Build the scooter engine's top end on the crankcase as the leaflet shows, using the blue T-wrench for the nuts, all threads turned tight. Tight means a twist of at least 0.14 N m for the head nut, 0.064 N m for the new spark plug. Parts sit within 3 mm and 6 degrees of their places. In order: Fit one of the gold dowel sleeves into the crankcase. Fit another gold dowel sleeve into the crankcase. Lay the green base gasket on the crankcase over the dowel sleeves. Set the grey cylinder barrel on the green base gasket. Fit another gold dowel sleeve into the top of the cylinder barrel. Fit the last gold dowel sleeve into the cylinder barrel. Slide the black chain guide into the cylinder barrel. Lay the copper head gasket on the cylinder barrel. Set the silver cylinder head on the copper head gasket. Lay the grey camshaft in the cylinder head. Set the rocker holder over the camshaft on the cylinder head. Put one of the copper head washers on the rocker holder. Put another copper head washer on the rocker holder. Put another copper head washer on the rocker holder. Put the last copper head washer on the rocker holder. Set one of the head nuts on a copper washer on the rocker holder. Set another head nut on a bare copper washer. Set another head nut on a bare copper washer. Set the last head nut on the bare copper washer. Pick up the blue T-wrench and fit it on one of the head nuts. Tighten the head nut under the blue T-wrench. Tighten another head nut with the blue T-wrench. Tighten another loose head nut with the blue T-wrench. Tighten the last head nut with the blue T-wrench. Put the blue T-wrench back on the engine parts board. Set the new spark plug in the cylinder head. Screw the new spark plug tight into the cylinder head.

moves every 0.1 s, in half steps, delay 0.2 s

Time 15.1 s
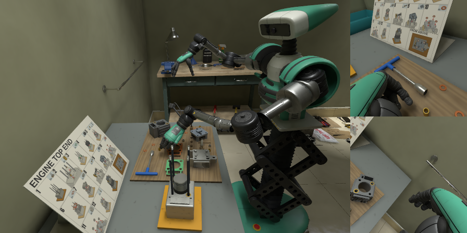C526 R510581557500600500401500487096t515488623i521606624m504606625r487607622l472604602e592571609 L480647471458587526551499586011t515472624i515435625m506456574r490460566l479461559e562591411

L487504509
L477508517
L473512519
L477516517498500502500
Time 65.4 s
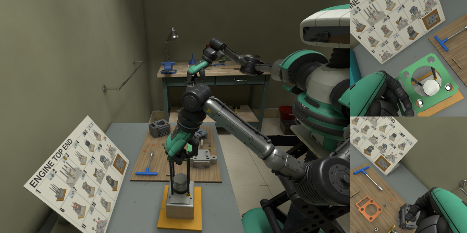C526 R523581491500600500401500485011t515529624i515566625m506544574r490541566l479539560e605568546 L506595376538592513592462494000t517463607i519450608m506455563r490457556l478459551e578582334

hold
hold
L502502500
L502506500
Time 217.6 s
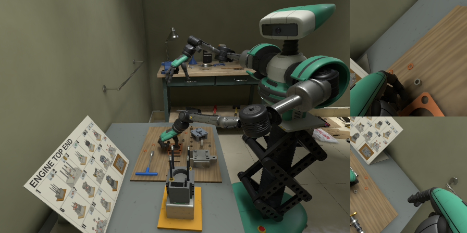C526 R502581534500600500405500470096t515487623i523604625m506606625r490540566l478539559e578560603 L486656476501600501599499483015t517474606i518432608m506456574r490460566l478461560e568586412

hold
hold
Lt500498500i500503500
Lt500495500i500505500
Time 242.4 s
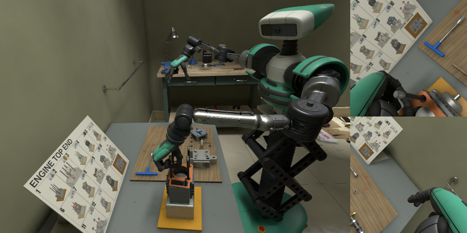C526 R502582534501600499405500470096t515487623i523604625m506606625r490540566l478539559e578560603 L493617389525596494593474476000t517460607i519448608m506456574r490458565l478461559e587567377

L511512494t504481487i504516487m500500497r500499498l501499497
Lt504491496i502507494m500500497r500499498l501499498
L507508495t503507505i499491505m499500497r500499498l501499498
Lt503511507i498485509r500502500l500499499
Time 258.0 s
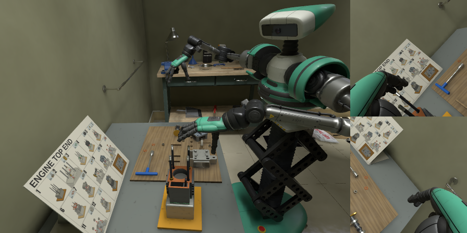C526 R502581534500600500405500470096t515487623i523604625m506606625r490540566l478539559e578560603 L516599401468594510585533460096t515512623i521394624m504393625r488393622l472397603e630574361

L500528545492536491500
L502528544494536491500
L502530544494536491500
L500530545492536491500
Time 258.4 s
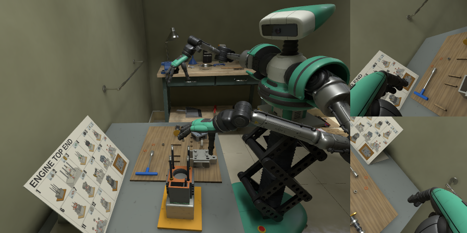C526 R502581534500600500405500470096t515487623i523604625m506606625r490540566l478539559e578560603 L516605411478597513573525436096t515512623i521394624m504393625r488393622l472397603e620585365

L500528545492536491500
L500528545492536491500
L500530545494536491500
L500530543494536491500
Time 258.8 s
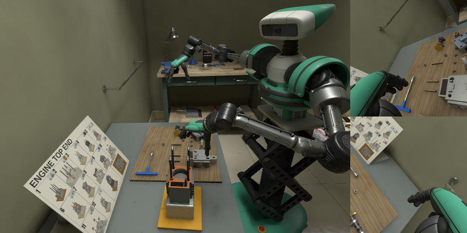C526 R502581534500600500405500470096t515487623i523604625m506606625r490540566l478539559e578560603 L517612420488599512554517418096t515512623i521394624m504393625r488393622l472397603e609591371

L500528543492536491500
L500528545492536491500
L501530547492534491500
L500530545492534491500
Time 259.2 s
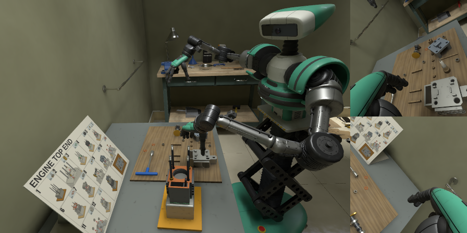C526 R502581534500600500405500470096t515487623i523604625m506606625r490540566l478539559e578560603 L517619430498600509530509405096t515512623i521394624m504393625r488393622l472397603e598594378

L500530545492536491500
L502538542494534491500
L501546536495528493500
L500550520495516495500
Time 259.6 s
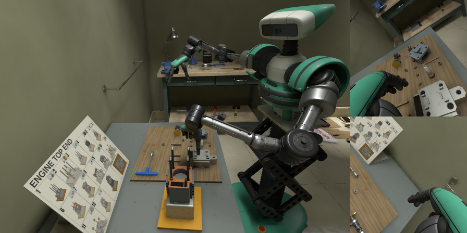C526 R502581534500600500405500470096t515487623i523604625m506606625r490540566l478539559e578560603 L517626440506600503504502400096t515512623i521394624m504393625r488393622l472397603e588595388

L501544506498506498500
L502528500
hold
hold
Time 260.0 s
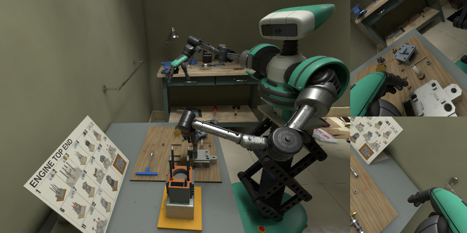C526 R502581534500600500405500470096t515487623i523604625m506606625r490540566l478539559e578560603 L518636443510600499494500400096t515512623i521394624m504393625r488393622l472397603e586598392

hold
L513506506e510500490
L527512511
L538518515
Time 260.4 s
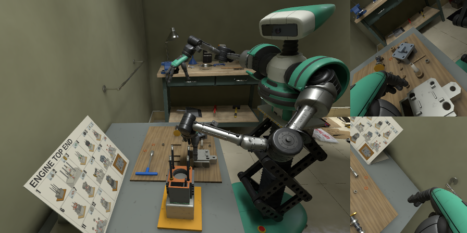C526 R502581534500600500405500470096t515487623i523604625m506606625r490540566l478539559e578560603 L519637444509600499494500400096t515512623i521394624m504393625r488393622l472397603e586598391

L539520515502502500500
L529526511
L516528507
L507528503
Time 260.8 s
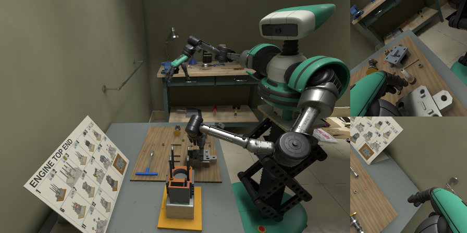C526 R502581534500600500405500470096t515487623i523604625m506606625r490540566l478539559e578560603 L526641447509600500493500400096t515512623i521394624m504393625r488393622l472397603e591601388

L502524500
L500518500
L500514500500500502500
L500508500
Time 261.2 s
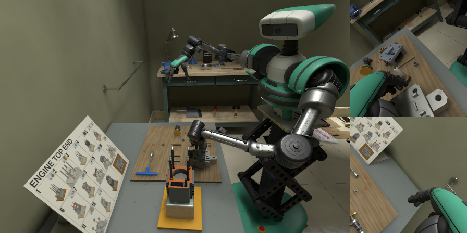C526 R502581534500600500405500470096t515487623i523604625m506606625r490540566l478539559e578560603 L527647447509600500493500400096t515512623i521394624m504393625r488393622l472397603e592602389

hold
hold
Lt500490501i500505501m500505500r500505500l500504502
hold
Lt500492501i500506501m500505500r500505500l500505502
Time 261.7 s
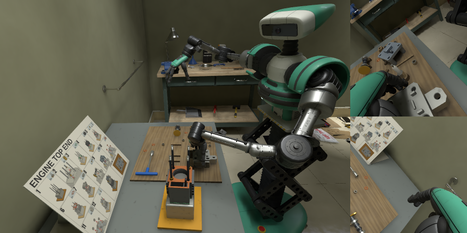C526 R502581534500600500405500470096t515487623i523604625m506606625r490540566l478539559e578560603 L526648447508600500493501400096t515512623i521395624m504394625r488394622l472397603e593603389

Lt500499501i500501500m500505500r500505500l500505502
Lm500505500r500505500l499505502
Lt500496501i500501500m500500501r500501500l499497499
Lt500477502i500510502m500503501r500502500
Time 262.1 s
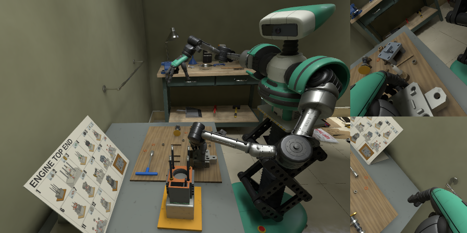C526 R502581534500600500405500470096t515487623i523604625m506606625r490540566l478539559e578560603 L526648447508600500493501400093t515507624i521399625m504400625r488401621l473408608e593603389

Lt501460500i500518503m500507501r500504501
Lt502450495i500525502m500513499r500506501l500499500
Lt502452495m500514499r500507501l500502501
Lm500514500
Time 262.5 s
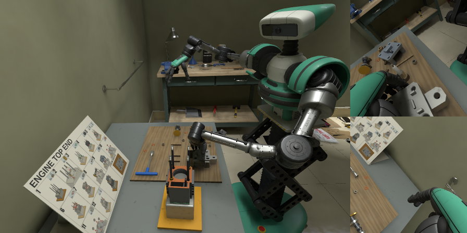C526 R502581534500600500405500470096t515487623i523604625m506606625r490540566l478539559e578560603 L526648447508600500493501400089t515504625i521400625m504400626r487400621l472404607e593603389

hold
Ll500499500
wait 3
L500496502
L500490502
L500478502
L500464502
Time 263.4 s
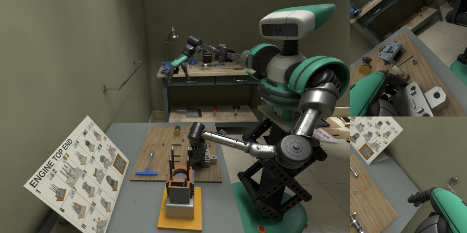C526 R502581534501600500405500470096t515487623i523604625m506606625r490540566l478539559e578560603 L527648447509600500493500400088t516503624i521400625m504400626r487400621l473406607e593603389

L500454500
L500446500
L500456500
L500476500
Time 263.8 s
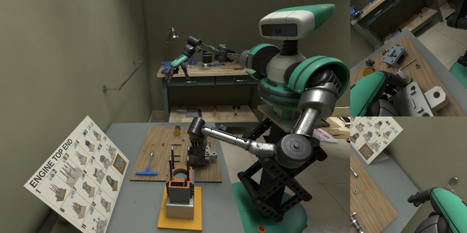C526 R502581534501600500405500470096t515487623i523604625m506606625r490540566l478539559e578560603 L527640447509600500493500400088t516503624i521400625m504400626r487400621l473406607e592601388

Lt500454496i499526502r501508501
hold
hold
L500472502
L500448502
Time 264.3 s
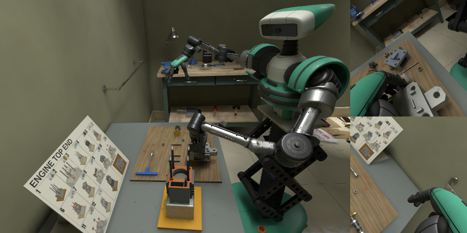C526 R502581534501600500405500470096t515487623i523604625m506606625r490540566l478539559e578560603 L526638447509600500493501400088t515503624i520400625m504400626r487400621l473406607e592600388

L500422500
L502404500
L500390500e478460494
L500386502e475458497
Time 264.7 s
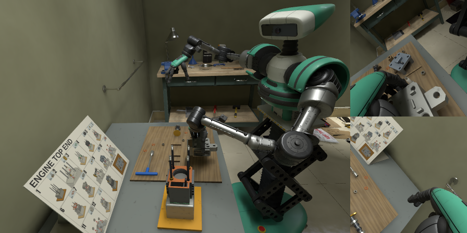C526 R502581534501600500405500470096t515487623i523604625m506606625r490540566l478539559e578560603 L526626447509600500493501400088t515503624i520400625m504400626r487400621l473406607e589596387

L500384502e472458501
L500386500500498500500e471458506
L494388491500494500500e474456505
L490396481500486500500e480456502
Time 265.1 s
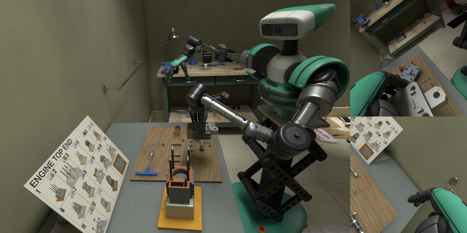C526 R502582534501600500405500470096t515487623i523604625m506606625r490540566l478539559e578560603 L526603447508600500493501400088t515503624i520400625m504400626r487400621l473406607e583587387

L481426467500476500500e496466491
L475458454500468500500e510478480
L471478446500464500500
L471484446498462500500
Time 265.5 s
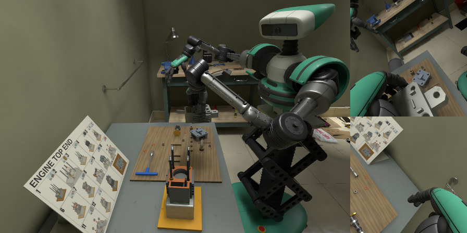C526 R502581534500600500405500470096t515487623i523604625m506606625r490540566l478539559e578560603 L523585442509600501507501400088t515503624i520400625m504400626r487400621l473406607e582580385

L472486448498462502500
L474486448498462502500t499454496i500526502m501514500
L474486448500462502500
L474486448500464502500
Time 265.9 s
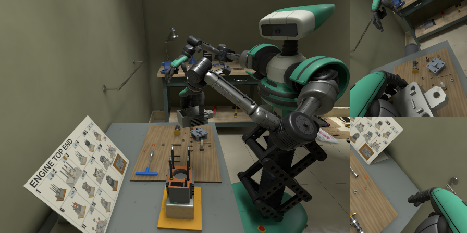C526 R502582534501600500405500470096t515487623i523604625m506606625r490540566l478539559e578560603 L517583430508600503535500406088t515503624i520400625m504400626r487400621l473406607e586578380

L474486448498464500500
L472484448498462500500
L472484450498462502500
L474484450498464502500
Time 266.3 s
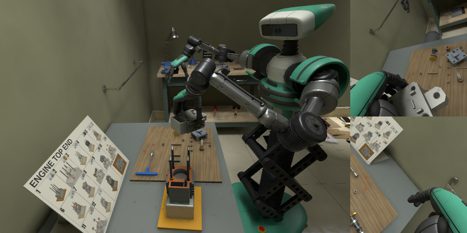C526 R502581534501600500405500470096t515487623i523604625m506606625r490540566l478539559e578560603 L511582419507600505559500419088t514503624i521400625m504400626r488400621l473406607e589576377

L474484448498464502500
L474486448500462502500
L474486448500462500500
L474486448498464500500
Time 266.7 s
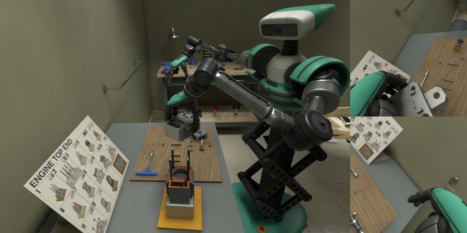C526 R502581534501600500405500470096t515487623i523604625m506606625r490540566l478539559e578560603 L504580407505600507579500439088t514503624i521400625m504400626r488400621l473406607e591574376

L474484450498464500500
L474484450498462502500t502454496
L475484452498464502500
L477486453498466500500
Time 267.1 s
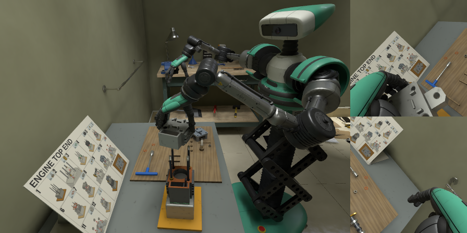C526 R502582534501600500405500470096t515487623i523604625m506606625r490540566l478539559e578560603 L498578396504600509593500464088t514503624i521400625m504400626r488400621l473406607e590572375

L481486465498474500500
L487488476498482502500
L494488489498490502500
hold
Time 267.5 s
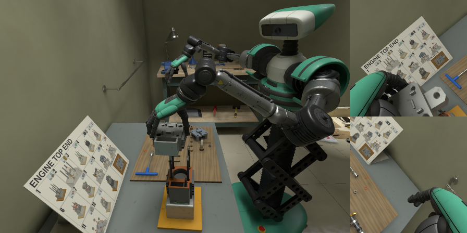C526 R502581534501600500405500470096t515487623i523604625m506606625r490540566l478539559e578560603 L493577386502600509599500485088t515503624i521400625m504400626r488400621l473406607e589570376

hold
L504494501498500500500
hold
L505494503
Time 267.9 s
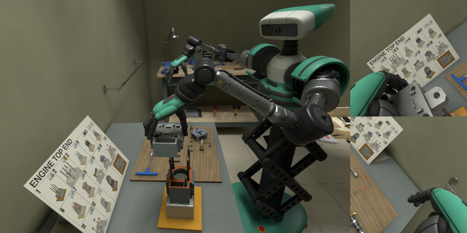C526 R502581534501600500405500470096t515487623i523604625m506606625r490540566l478539559e578560603 L492577385501600509599500488088t515503624i521400625m504400626r488400621l473406607e589570376

L514496510e513500491
L525502516498500500500e527504483
L539510523498498500500
L546518528498498500500
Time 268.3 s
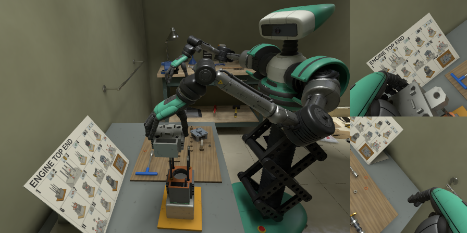C526 R502581534501600500405500470096t515487623i523604625m506606625r490540566l478539559e578560603 L494578386501600508599500489088t515503624i521400625m504400626r488400621l473406607e592571374

L536520520
L518520511
L507510505
L502500502
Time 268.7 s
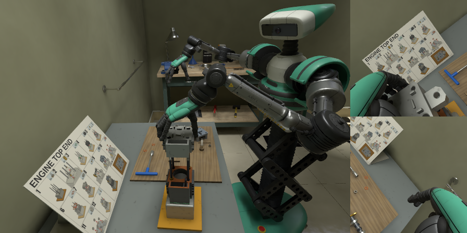C526 R502581534501600500405500470096t515487623i523604625m506606625r490540566l478539559e578560603 L501583391500600507599500490088t515503624i521400625m504400626r488400621l473406607e599574370

hold
hold
hold
hold
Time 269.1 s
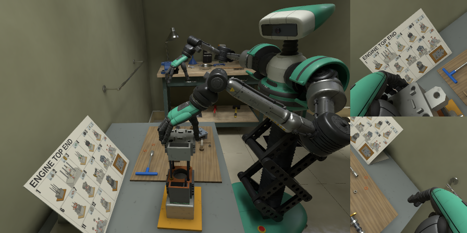C526 R502581534501600500405500470096t515487623i523604625m506606625r490540566l478539559e578560603 L502585391501600507599500490088t515503624i521400625m504400626r488400621l473406607e600574370

L502490502
L504490501
hold
hold
hold
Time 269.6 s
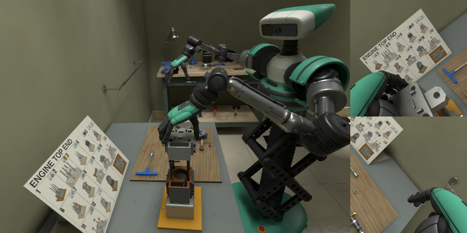C526 R502582534501600500405500470096t515487623i523604625m506606625r490540566l478539559e578560603 L502584391501600507599500490088t515503624i521400625m504400626r488400621l473406607e600574370

L498494500
L496496501
hold
L500494500
L502494500500500502500
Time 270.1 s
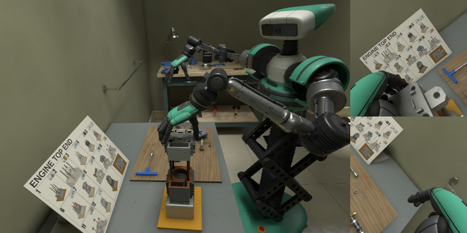C526 R502581534501600500405500470096t515487623i523604625m506606625r490540566l478539559e578560603 L501585391501600507599500490088t515503624i521400625m504400626r488400621l473406607e599574370

L500496500
L500498500
L500498500
L502498500
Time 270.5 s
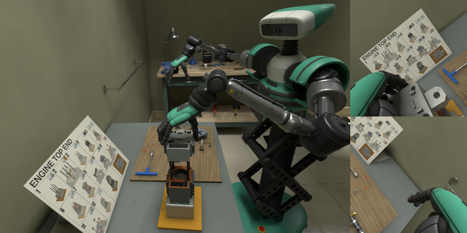C526 R502581534501600500405500470096t515487623i523604625m506606625r490540566l478539559e578560603 L501586391500600508599501490088t515503624i521400625m504400626r488400621l473406607e599575370

L502498500
L502500502
L502502502t502455496
L502510502t503455494r500506501
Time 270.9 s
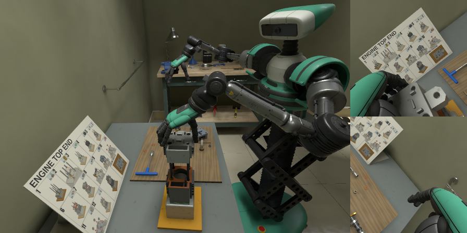C526 R502581534501600500405500470096t515487623i523604625m506606625r490540566l478539559e578560603 L500587390500600508599501490088t515503624i521400625m504400626r488400621l473406607e600575370

L502520502
L503524504t504456494r500505500
L501536504t504460486i500526495m500518498r500504500l500503501
L498544502t503473487i500527491m500526496r500504500
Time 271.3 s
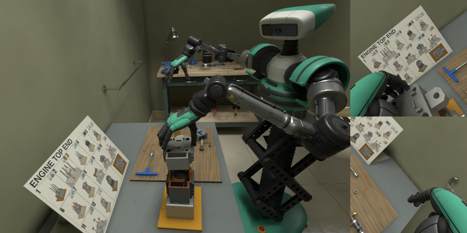C526 R502581534500600500405500470096t515487623i523604625m506606625r490540566l478539559e578560603 L501590390499600507599502490040t516471624i520420628m504412626r488407622l473406607e601576369

L500540500t497517506i501507499m499500500r500501500
L502524498t496522511m500496502r500503499l499504500
Lt497518509i501499502m500499502r500503499l499503500
Lt499504502i500503501m500505500r500504500l499501499
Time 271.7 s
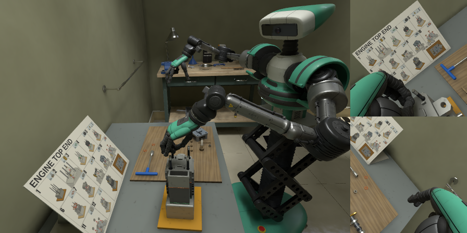C526 R502582534501600500405500470096t515487623i523604625m506606625r490540566l478539559e578560603 L501598391500600508599501490009t517456620i521439624m504425625r488410622l473412609e603579369

Lt500498500i500504500m500506499r500505500l499494498
Lt500496500i500505500m500506500r500505500
Lt500497500i500505500m500505500r500505500
Lt500498500i500505500m500505500r500505500
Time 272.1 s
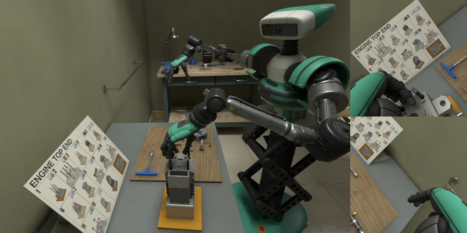C526 R502581534500600500405500470096t515487623i523604625m506606625r490540566l478539559e578560603 L501598391500600507599501490016t515465624i521441625m504429625r488416621l473415610e603579369

Lt500497500i500506500m500505500r500505500
Li500505500m500505500r500505500
Lt500497500m500505500r499505500
Lt500497500m500505500r499505500
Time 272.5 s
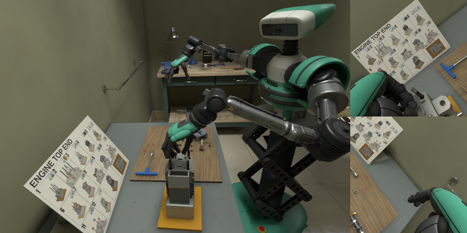C526 R502581534500600500405500470096t515487623i523604625m506606625r490540566l478539559e578560603 L501598391500600507599501490005t515462624i521447626m504436625r488422622l473413610e603579369

Lt500496500m500505500r500505500
L500494500t500507500i500491500m500499500r500515500l500523500
L500482500t501513500i499491499m500492500r500510500l500516500
L502470500t501518500i499487499m500486500r500502500l501507499
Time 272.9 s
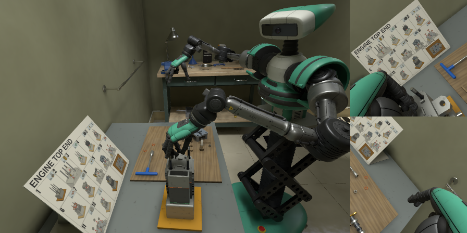C526 R502581534500600500405500470096t515487623i523604625m506606625r490540566l478539559e578560603 L501598391500600507599501489000t514459625i521448626m504442625r488428622l473414610e603579369

L502460500t500518500i500481500m500485500r499489500l502493498
L500456500t500518500i500478500m500484500r500488500l500486499
L500462500t500518500i500479500m500483500r500484500l500486499
L500474500t500518500i500481500m500482500r500480500l500487499
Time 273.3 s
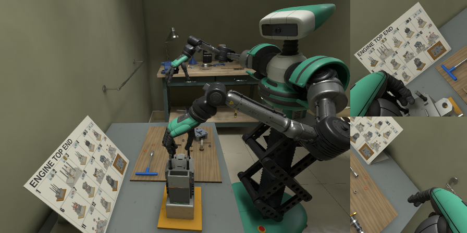C526 R502581534500600500405500470096t515487623i523604625m506606625r490540566l478539559e578560603 L501593390500600507599501490031t515477625i521433625m504428625r487431622l473426610e602577370

L500488500t500518499i500485500m500483499r500479499l500488497
Lt500517498i500484499m500483500r500483499l500487495
Lt500512498i500488499m500488500r500486499l500490495
Ll500492496
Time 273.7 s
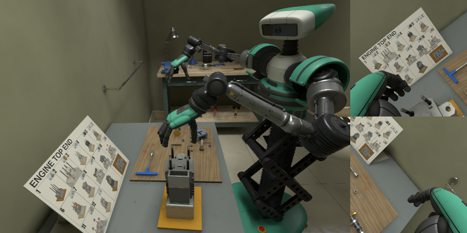C526 R502581534500600500405500470096t515487623i523604625m506606625r490540566l478539559e578560603 L501587391500600507599501490084t515503625i521404626m504403625r487404622l472405607e600576370

hold
Lt500501500
L498502500
L498502498
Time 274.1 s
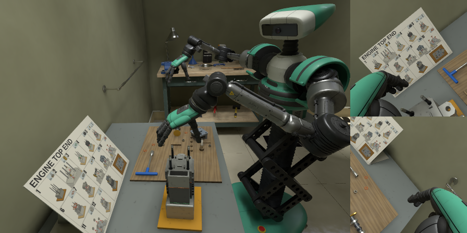C526 R502581534500600500405500470096t515487623i523604625m506606625r490540566l478539559e578560603 L501587391500600507599501490096t515512623i521396625m504394625r487393621l472397603e600576370

hold
hold
hold
hold
